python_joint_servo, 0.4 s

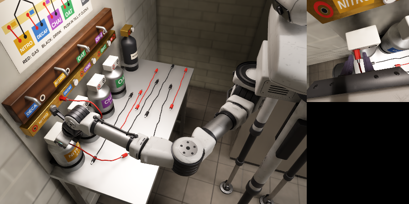R joints -70 92 86 78 -86 -61 -8, 882 308 235, 55 0 -83, -2 -100 -2, 28. Torso joints 647. Base. Camera 357 671 987, 25 -64 -73, -95 -32 -4
arm.servo_j([-1.214, 1.610, 1.502, 1.359, -1.501, -1.068, -0.142])
arm.gripper.move(0.028)
torso.move(0.647)
base.move(0.000, 0.000, 0.000)

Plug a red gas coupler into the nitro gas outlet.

arm.servo_j([-1.219, 1.617, 1.497, 1.363, -1.510, -1.082, -0.129])
